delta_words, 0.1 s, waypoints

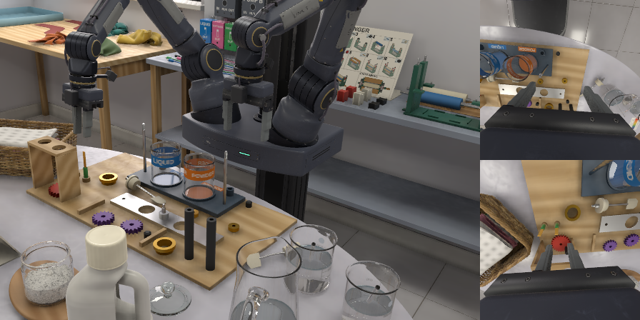R -400 491 1253, -7 99 -9, 81 0 -59, 30. L 32 413 1104, 0 100 0, 81 0 -59, 97. Base. Camera 1385, 2 41 91, 100 -5 0

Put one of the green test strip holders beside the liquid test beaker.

R left 32 down 27 away 30 tipaway 1 close 5 L right 0 tipaway 0 B500500500
